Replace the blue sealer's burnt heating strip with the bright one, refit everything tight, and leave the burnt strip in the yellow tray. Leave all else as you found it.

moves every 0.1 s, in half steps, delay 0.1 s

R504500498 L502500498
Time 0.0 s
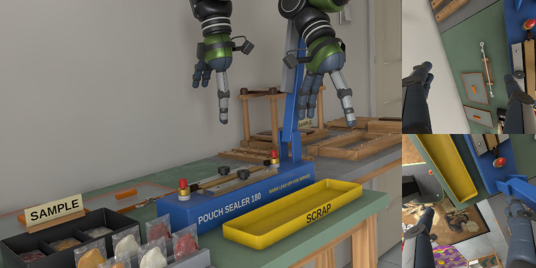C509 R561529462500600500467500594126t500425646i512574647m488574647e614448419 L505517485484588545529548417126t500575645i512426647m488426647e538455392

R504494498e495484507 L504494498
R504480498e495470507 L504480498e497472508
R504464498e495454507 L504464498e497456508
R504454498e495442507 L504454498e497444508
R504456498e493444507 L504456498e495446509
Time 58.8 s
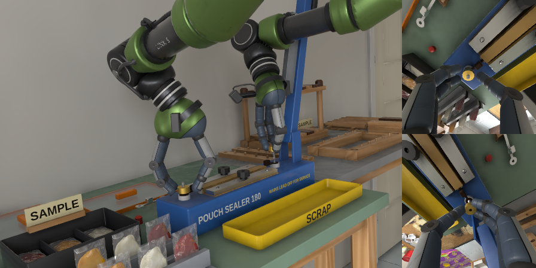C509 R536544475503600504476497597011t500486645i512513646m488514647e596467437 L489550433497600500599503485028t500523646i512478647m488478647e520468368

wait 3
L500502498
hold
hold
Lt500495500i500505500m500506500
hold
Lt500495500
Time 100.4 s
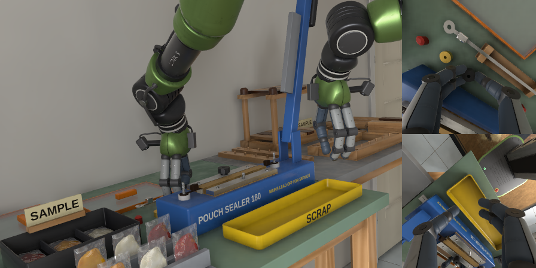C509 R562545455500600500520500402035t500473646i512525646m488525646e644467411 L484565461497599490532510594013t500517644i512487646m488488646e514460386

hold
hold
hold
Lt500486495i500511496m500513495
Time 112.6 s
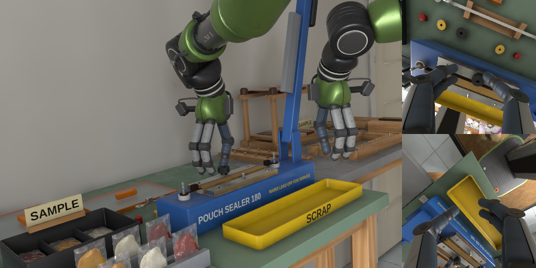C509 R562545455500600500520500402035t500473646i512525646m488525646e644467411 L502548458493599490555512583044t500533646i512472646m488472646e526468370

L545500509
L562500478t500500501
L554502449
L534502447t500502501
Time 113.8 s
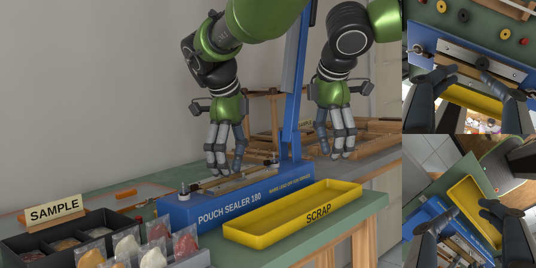C509 R562545455500600500520500402035t500473646i512525646m488525646e644467411 L510548452493599490554512583040t500529646i512472646m488472646e530470363

L474502531
L465502530
L453502524
L452502518t500495499
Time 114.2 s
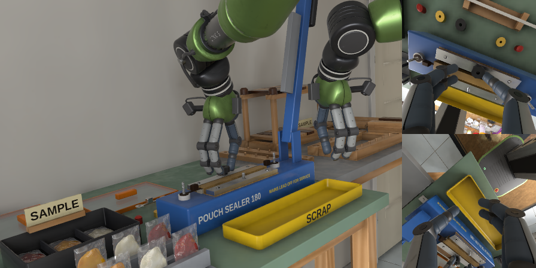C509 R562545455500600500520500402035t500473646i512525646m488525646e644467411 L506548456493599490555512583045t500534646i512472646m488472646e528469368

L466502516t500493499
L508502515t500492498
L547500506t500495499
L564502478t500499500
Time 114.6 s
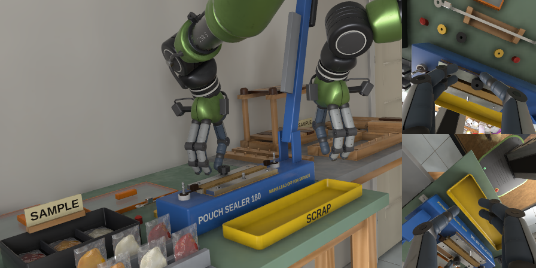C509 R562545455500600500520500402035t500473646i512525646m488525646e644467411 L502548459493599490554512583039t500528645i512472646m488472646e525468372

L554502449t500502501
L524502449
L494502468
L478500503
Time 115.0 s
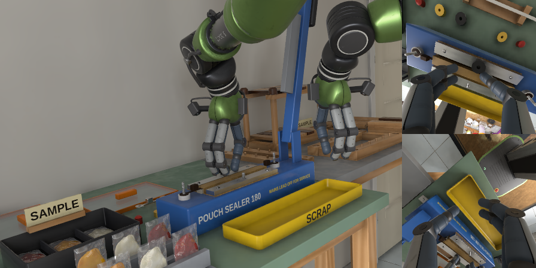C509 R562545455500600500520500402035t500473646i512525646m488525646e644467411 L510548453493599490554512583040t500529646i512472646m488472646e529469365

L473502525
L465502530
L453500526
L452502518t500495499
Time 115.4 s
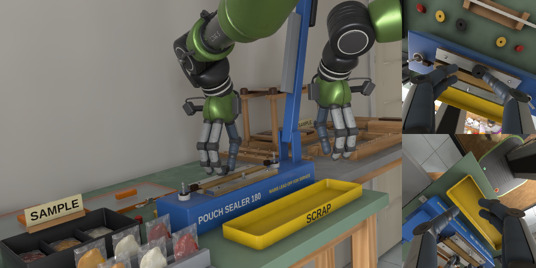C509 R562545455500600500520500402035t500473646i512525646m488525646e644467411 L506548456493599490555512583045t500534646i512472646m488472646e528469368

L466502516t500493498
L508502513t500492498
L547500508
L562500478t500500501
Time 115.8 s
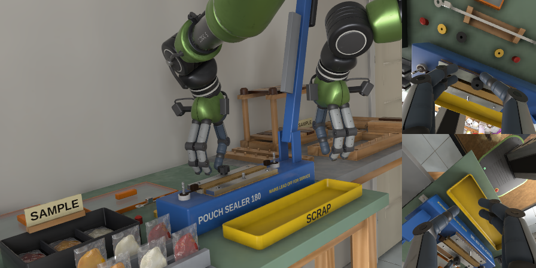C509 R562545455500600500520500402035t500473646i512525646m488525646e644467411 L502548459493599490554512583039t500528645i512472646m488472646e525468372

L554502451
L522502449t500502501
L496502470
L478500503
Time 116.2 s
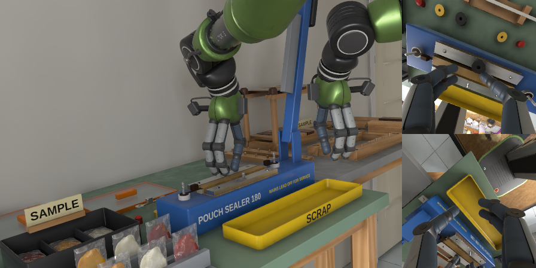C509 R562545455500600500520500402035t500473646i512525646m488525646e644467411 L510548453493599490554512583040t500529646i512472646m488472646e529469365

L473502525
L465502528
L453500524
L454502518t500495499
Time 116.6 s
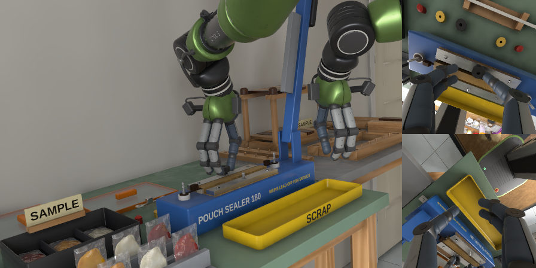C509 R562545455500600500520500402035t500473646i512525646m488525646e644467411 L506548456493599490555512583045t500534646i512472646m488472646e528469368

L466502516t500492499
L508502515
L545500509t500494499
L562502478t500499500
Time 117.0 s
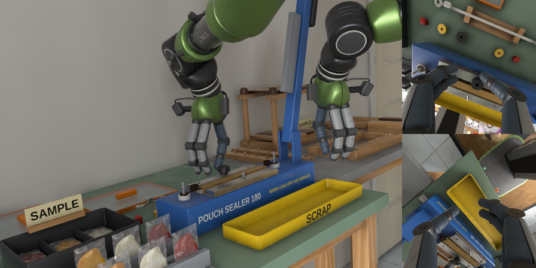C509 R562545455500600500520500402035t500473646i512525646m488525646e644467411 L502548459493599490554512583039t500528645i512472646m488472646e525468372

L554502449t500501500
L524502449t500502500
L496502470
L478500505
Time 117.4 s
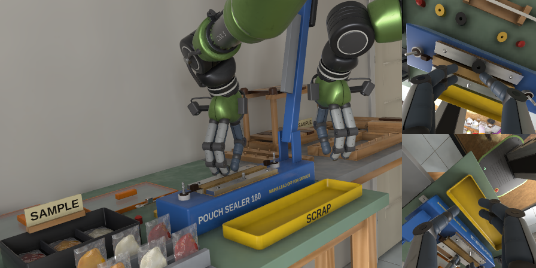C509 R562545455500600500520500402035t500473646i512525646m488525646e644467411 L510548453493599490554512583040t500528645i512472646m488472646e529469365

L473502525
L465502528
L453500524
L452502518t500495500
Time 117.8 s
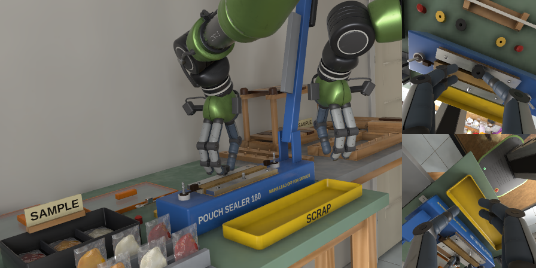C509 R562545455500600500520500402035t500473646i512525646m488525646e644467411 L506548456493599490555512583045t500534646i512472646m488472646e528469368

L466502516t500493499
L508502513t500492499
L547500508t500494499
L562500478t500499500
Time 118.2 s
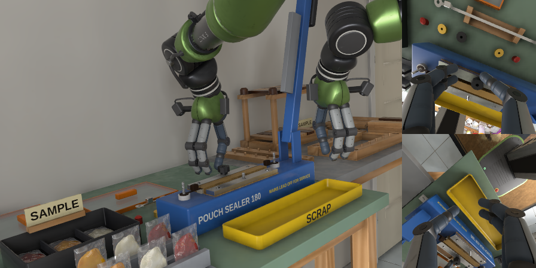C509 R562545455500600500520500402035t500473646i512525646m488525646e644467411 L502548459493599490554512583039t500528645i512472646m488472646e525468372

L554502451t500502500
L522502449
L494502470
L478500503
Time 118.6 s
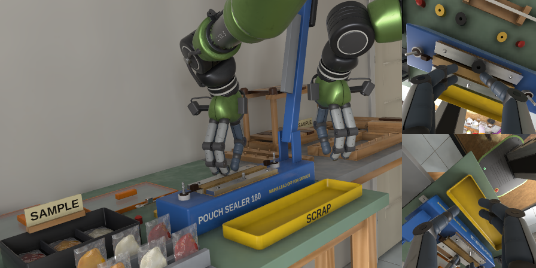C509 R562545455500600500520500402035t500473646i512525646m488525646e644467411 L510548453493599490554512583040t500529645i512472646m488472646e529469365

L473502525
L465502528
L453500526t500498500
L452502518t500495500
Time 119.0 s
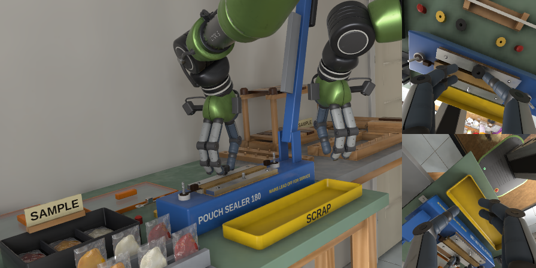C509 R562545455500600500520500402035t500473646i512525646m488525646e644467411 L506548456493599490555512583045t500534646i512472646m488472646e528469368

L466502516t500493499
L508502513t500492499
L547500508
L562500478t500499500
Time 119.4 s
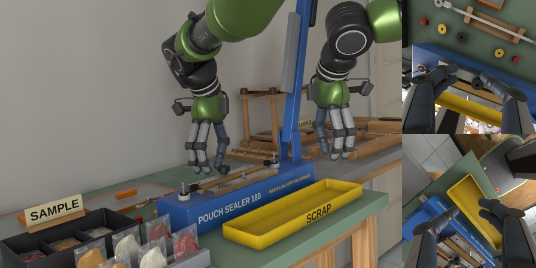C509 R562545455500600500520500402035t500473646i512525646m488525646e644467411 L502548459493599490554512583039t500528645i512472646m488472646e525468372

L556502449t500502500
L534502447
L515502462t500501500
hold
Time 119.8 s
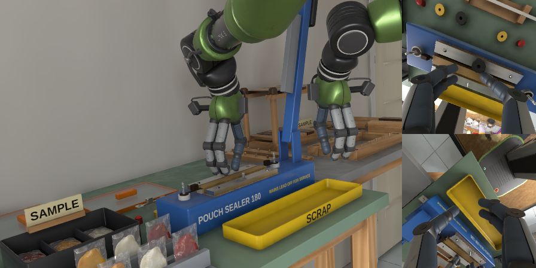C509 R562545455500600500520500402035t500473646i512525646m488525646e644467411 L510548453493599490554512583040t500529645i512472646m488472646e529469365

hold
hold
hold
L492502501
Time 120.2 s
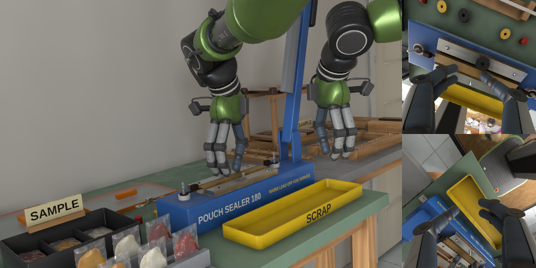C509 R562545455500600500520500402035t500473646i512525646m488525646e644467411 L510548452493599490554512583040t500529645i512472646m488472646e530470363

L481502506
L474500519
L474500531
L465500530
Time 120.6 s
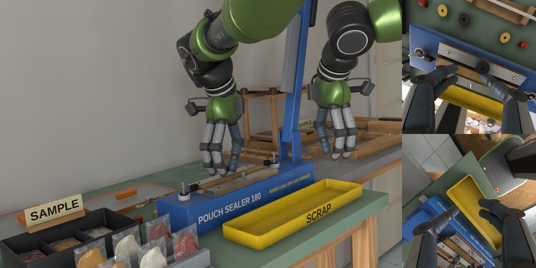C509 R562545455500600500520500402035t500473646i512525646m488525646e644467411 L508548453494599489555512583041t500530645i512472646m488472646e529470365

L453500524
L452504518t500495500
L466504516
L508504513t500493499
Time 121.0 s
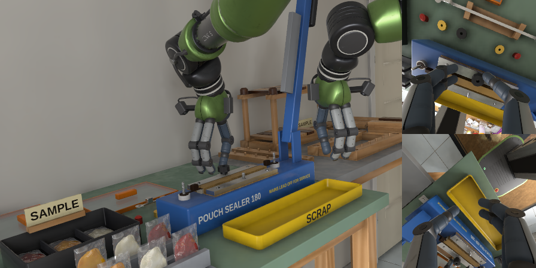C509 R562545455500600500520500402035t500473646i512525646m488525646e644467411 L502548458493599490555512583044t500533646i512472646m488472646e526468370

L547500508
L564500478t500499500
L554500449t500501500
L524500449
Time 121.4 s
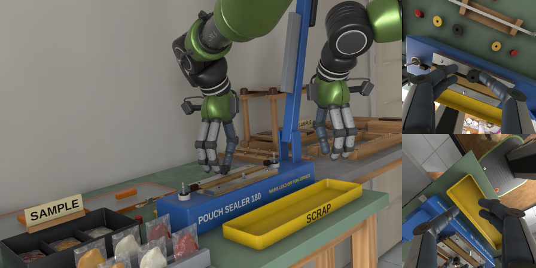C509 R562545455500600500520500402035t500473646i512525646m488525646e644467411 L507548458493599490554512583039t500528645i512472646m488472646e527468371

L494502468t500501500
L478502503
L473502525
L465502530
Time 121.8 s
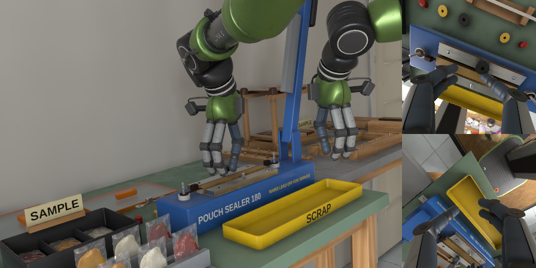C509 R562545455500600500520500402035t500473646i512525646m488525646e644467411 L508548453494599490555512583041t500530645i512472646m488472646e529470365

L453500526
L452502518
L466502516t500493499
L508502513t500492499
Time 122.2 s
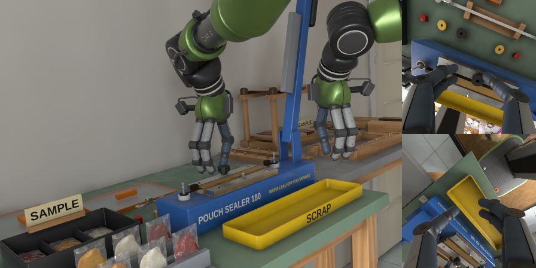C509 R562545455500600500520500402035t500473646i512525646m488525646e644467411 L502548458493599490555512583044t500533646i512472646m488472646e526468370

L547500508
L562500478t500499500
L554502451t500502500
L522502449
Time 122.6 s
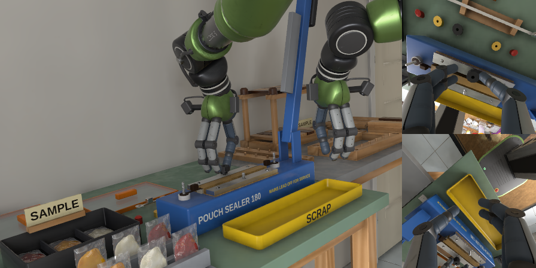C509 R562545455500600500520500402035t500473646i512525646m488525646e644467411 L507548458493599490554512583039t500528645i512472646m488472646e527468371

L496502468
L478502503
L473502525
L465502530
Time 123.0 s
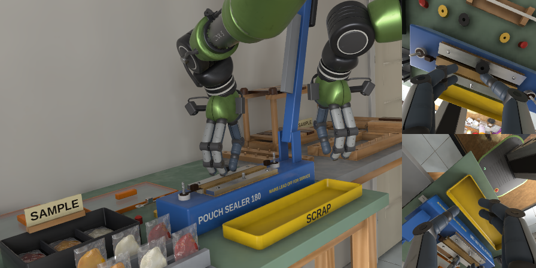C509 R562545455500600500520500402035t500473646i512525646m488525646e644467411 L508548453493599490555512583041t500530645i512472646m488472646e529470365

L453500524t500498500
L452502518t500495500
L466502516t500493499
L508502515t500492499
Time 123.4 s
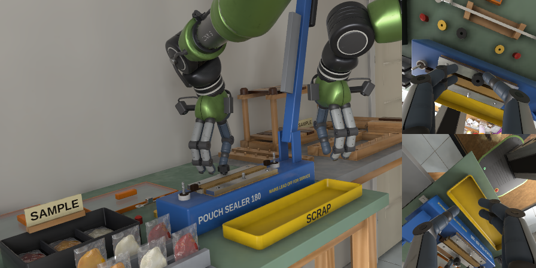C509 R562545455500600500520500402035t500473646i512525646m488525646e644467411 L502548458493599490555512583044t500533646i512472646m488472646e526468370

L547500508t500494499
L562500478t500499500
L554502449t500502500
L524502449
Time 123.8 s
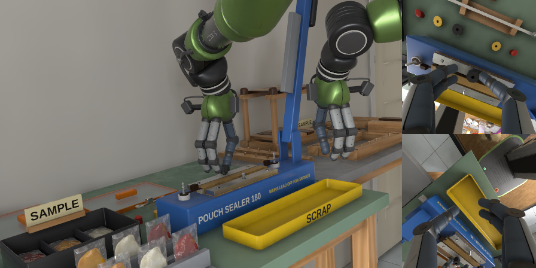C509 R562545455500600500520500402035t500473646i512525646m488525646e644467411 L507547458493599490554512583039t500528645i512472646m488472646e527468371

L496502468
L478500505
L473502527
L465502530
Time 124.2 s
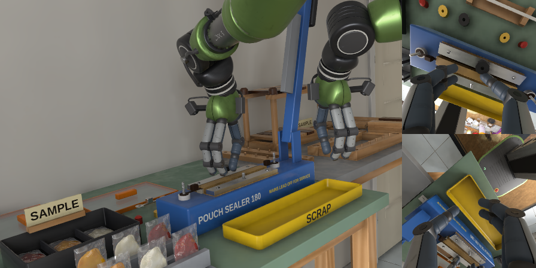C509 R562545455500600500520500402035t500473646i512525646m488525646e644467411 L508548453493599490554512583040t500529645i512472646m488472646e529470365

L453500524t500498500
L452502518
L466502516t500493500
L508502513t500492499
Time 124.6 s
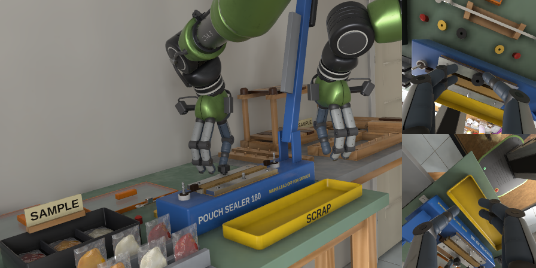C509 R562545455500600500520500402035t500473646i512525646m488525646e644467411 L502548458493599490555512583044t500533646i512472646m488472646e526468370

L547500508
L562500478t500500499
L554502449t500502500
L524502449
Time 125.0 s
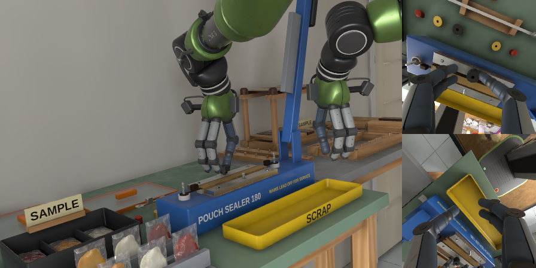C509 R562545455500600500520500402035t500473646i512525646m488525646e644467411 L507547458493599490554512583039t500528645i512472646m488472646e527468371

L496502468
L478502505
L473502527
L465502530
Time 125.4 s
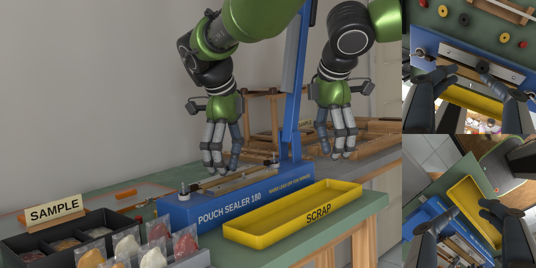C509 R562545455500600500520500402035t500473646i512525646m488525646e644467411 L508548453494599490555512583041t500530645i512472646m488472646e529470365

L453500524
L452502518t500495500
L466502516
L508502513t500493499
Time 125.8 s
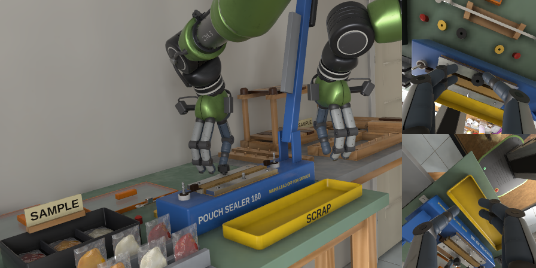C509 R562545455500600500520500402035t500473646i512525646m488525646e644467411 L502548458493599490555512583044t500533646i512472646m488472646e526468370

L547500508
L562500478t500499500
L554502449t500501500
L534502447
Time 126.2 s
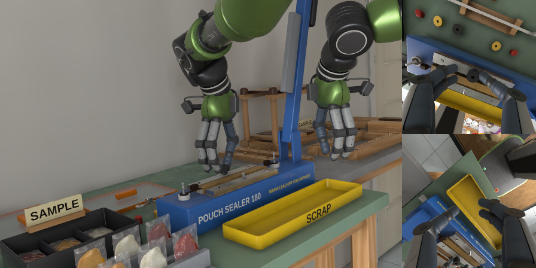C509 R562545455500600500520500402035t500473646i512525646m488525646e644467411 L507547458493599490554512583039t500528645i512472646m488472646e527468371

L515502462t500501500
hold
hold
hold
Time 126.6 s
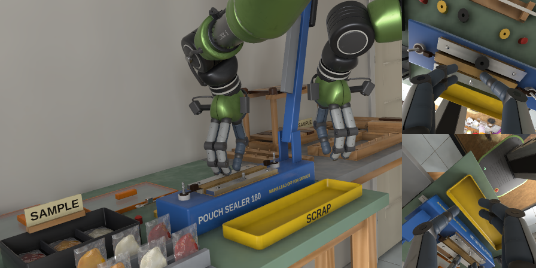C509 R562545455500600500520500402035t500473646i512525646m488525646e644467411 L510547452493599490555512583040t500529645i512472646m488472646e530470363

hold
L492500501
L480500504
L474500519
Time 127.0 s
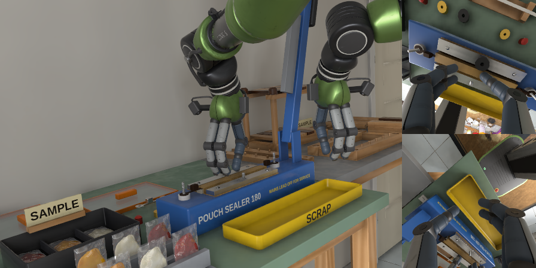C509 R562545455500600500520500402035t500473646i512525646m488525646e644467411 L510547452493599490555512583040t500529645i512472646m488472646e530470363

L474502531
L465502530
L453502524
L452504518
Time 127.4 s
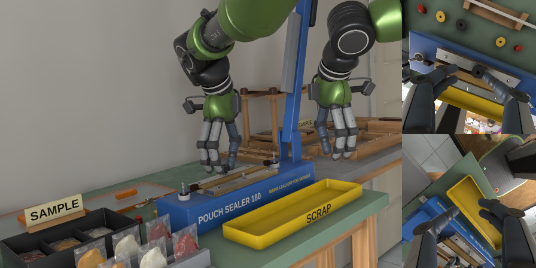C509 R562545455500600500520500402035t500473646i512525646m488525646e644467411 L506547456493599490555512583045t500534646i512472646m488472646e528469368

L466502516t500493499
L508502513t500492499
L547500508t500496499
L564500478t500500501
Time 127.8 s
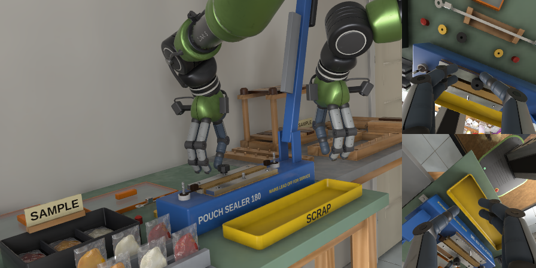C509 R562545455500600500520500402035t500473646i512525646m488525646e644467411 L502547459493599490554512583039t500528645i512472646m488472646e525468372

L554502449t500502500
L524500449
L496502468
L478502505
